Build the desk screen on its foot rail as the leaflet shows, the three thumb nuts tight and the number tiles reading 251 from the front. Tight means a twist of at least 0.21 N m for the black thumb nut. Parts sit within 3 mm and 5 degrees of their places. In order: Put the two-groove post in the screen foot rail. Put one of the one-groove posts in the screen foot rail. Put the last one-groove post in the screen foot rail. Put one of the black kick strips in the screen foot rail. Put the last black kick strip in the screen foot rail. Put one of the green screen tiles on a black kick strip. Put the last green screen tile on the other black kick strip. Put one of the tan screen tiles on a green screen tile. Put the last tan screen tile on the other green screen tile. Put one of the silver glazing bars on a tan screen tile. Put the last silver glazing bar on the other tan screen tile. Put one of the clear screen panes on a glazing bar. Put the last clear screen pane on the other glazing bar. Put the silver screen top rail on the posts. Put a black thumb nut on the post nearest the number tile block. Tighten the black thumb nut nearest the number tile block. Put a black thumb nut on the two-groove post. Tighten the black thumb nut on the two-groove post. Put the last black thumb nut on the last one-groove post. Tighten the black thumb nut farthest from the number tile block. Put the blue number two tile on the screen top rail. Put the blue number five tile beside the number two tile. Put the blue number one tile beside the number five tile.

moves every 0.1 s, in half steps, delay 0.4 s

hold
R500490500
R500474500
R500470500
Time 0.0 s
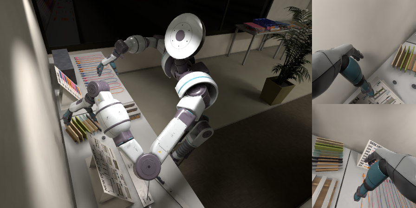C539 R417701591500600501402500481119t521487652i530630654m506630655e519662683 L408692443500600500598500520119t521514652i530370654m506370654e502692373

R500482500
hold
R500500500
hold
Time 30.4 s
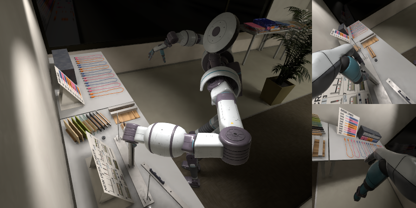C539 R518696663500600501402500521119t521486652i530630654m506630655e648658707 L481720430509599505544501410014t523463653i522412654m509444579e586640368

L501512498
Lt500483495
hold
hold
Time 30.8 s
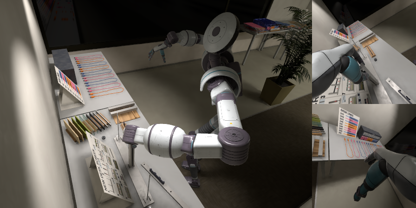C539 R518696663500600501402500521119t521486652i530630654m506630655e648658707 L481723430509599505544501410014t523463653i522412654m509444579e585641368

L502500501t501491498i501509499
Lt501500500i500501500
Lt501501500i500499500
hold
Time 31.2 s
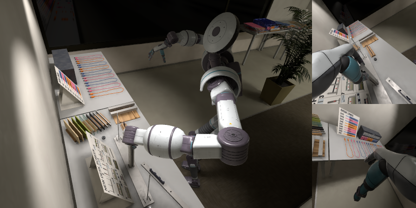C539 R518696663500600500402500521119t521486652i530630654m506630655e648658707 L481724430509599505544501410014t522462653i522412654m509444579e585641368

Lt500501500
Li500499500
Lt500505500i499496500m500500501
Lt500512500i500491500m500499505
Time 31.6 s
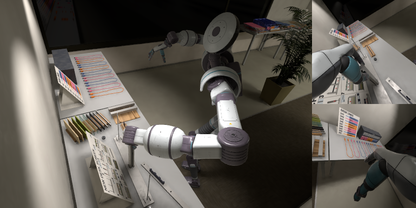C539 R518696663500600501402500521119t521486652i530630654m506630655e648658707 L481724430509599505544500410018t522465653i522410655m509444579e585641368

Lt500512500i500493500m500500508
Lt499508500i500497500m500501513
Li499501500m500501512
Li500503500m500499509
Li500503500m500499508
hold
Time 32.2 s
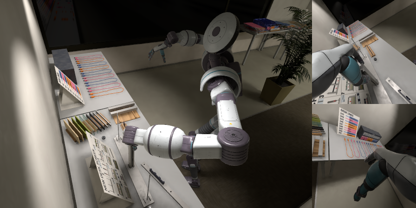C539 R518696663500600501402500521119t521486652i530630654m506630655e648658707 L481724430509599505544500410033t522476653i522402655m509444585e585641368

hold
L501456503t500497500i500503500m500500497
L501414504t500499500i500501500m500500495
L500394519t500495500i500505500
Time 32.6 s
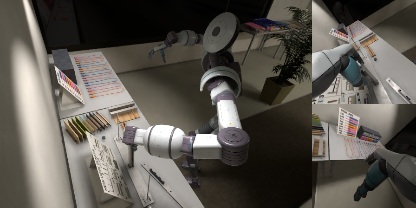C539 R518696663500600501402500521119t521486652i530630654m506630655e648658707 L481724430509599505544501410033t521478653i521405655m509445597e585641368

L500418540t501488498i502512498m500501496
L494464570499500502500t501481497i502518497m500501496
L489504593t500502500i500499500m499500500
L486532607499500502500t499509502i499492502m500500502
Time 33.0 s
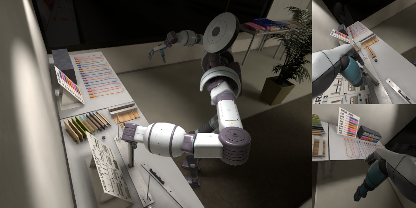C539 R518696663500600501402500521119t521486652i530630654m506630655e648658707 L480713430509599505544501410030t521476653i522407655m509445594e587638368

L488540608
L491544606499500502500
L493542607499500504500
L491542606
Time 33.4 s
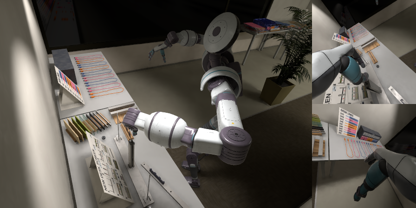C539 R519696663500600501402500521119t521486652i530630654m506630655e648658707 L480707442508600505544500410010t522463651i523420653m509446591e584641368

L491544606499498504500e437564526
L489544606e433564533
L491540606e431564538
L491544604499500502500e431568543
